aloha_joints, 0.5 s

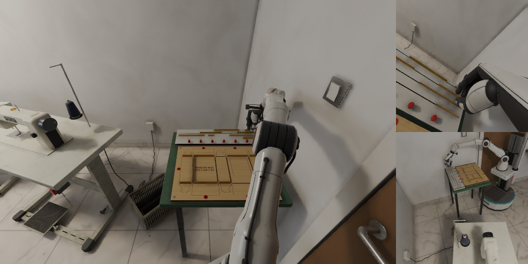R joints 45 47 55 4 54 -45, 678 -520 882, -2 2 -100, 92 -39 -3, 7, tips 21 53 176, 33 81 178, 9 81 178, -14 57 94, -30 55 84. Torso joints 390. Base. Head -23 36. Camera 23 120 1473, 74 -31 -59, -39 -92 0
[0.786, 0.817, 0.962, 0.067, 0.942, -0.786, 0.05, 0.021, 0.053, 0.176, 0.033, 0.081, 0.178, 0.009, 0.081, 0.178, -0.014, 0.057, 0.094, -0.030, 0.055, 0.084, 0.390, 0.000, 0.000, 0.000, -0.400, 0.627]

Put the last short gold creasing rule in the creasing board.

[0.773, 1.029, 0.630, 0.000, 1.065, -0.766, 0.05, 0.021, 0.053, 0.176, 0.033, 0.080, 0.178, 0.009, 0.080, 0.178, -0.014, 0.057, 0.094, -0.031, 0.056, 0.084, 0.390, 0.000, 0.000, 0.000, -0.400, 0.627]
